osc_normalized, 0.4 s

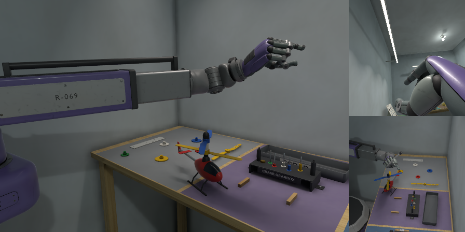R 640 -508 404, 44 -88 -15, -48 -37 79, 16, tips 15 23 122, 15 71 123, 6 36 87, -9 32 78, -18 32 70. Base. Camera -100 -628 399, 80 56 -22, 57 -82 -3

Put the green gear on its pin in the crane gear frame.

[0.371, 0.304, -0.112, -0.028, 0.324, 0.315, 0.69, 0.000, 0.000, 0.000, 0.000, 0.000, 0.000, 0.000, 0.000, 0.000, 0.000, 0.000, 0.000, 0.000, 0.000, 0.000, 0.000, 0.000, 0.000]
